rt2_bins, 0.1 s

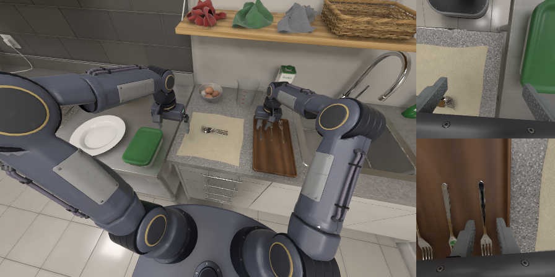R 605 -159 38, 0 1 -100, -4 100 1, 30. L 415 236 156, 0 0 -100, 1 100 0, 110. Base. Head 11 54. Camera 45 15 637, 58 12 -81, 20 -98 0

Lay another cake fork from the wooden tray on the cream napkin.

0 128 128 124 128 128 128 184 128 128 128 128 128 128 0 128 128 128 128 128
